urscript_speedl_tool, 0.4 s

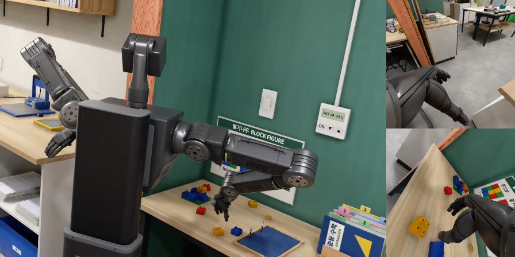R 202 725 1584, 26 95 15, -39 -3 92, 46, tips 13 10 104, 20 69 105, 5 68 105, -8 34 55, -18 33 50. L -462 594 1744, -26 82 52, 71 -21 67, 81, tips 13 10 103, 18 -89 104, 3 -89 105, -11 -90 102, -24 -88 86. Base. Camera 790, 3 25 97, 99 -12 0

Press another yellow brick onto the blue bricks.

speedl(in_tool([0.004, -0.004, -0.001, 0.00, -0.01, -0.01]), a=5) # right
rq_move(109) # right
set_thumb([0.000, 0.000, 0.000]) # right
set_index([0.000, 0.000, 0.000]) # right
set_middle([0.000, 0.000, 0.000]) # right
set_ring([0.000, 0.000, 0.000]) # right
set_little([0.000, 0.000, 0.000]) # right
speedl(in_tool([0.000, 0.000, 0.000, 0.00, 0.00, 0.00]), a=5) # left
rq_move(0) # left
set_thumb([0.000, 0.000, 0.000]) # left
set_index([0.000, 0.000, 0.000]) # left
set_middle([0.000, 0.000, 0.000]) # left
set_ring([0.000, 0.000, 0.000]) # left
set_little([0.000, 0.000, 0.000]) # left
set_base([0.000, 0.000, 0.000])
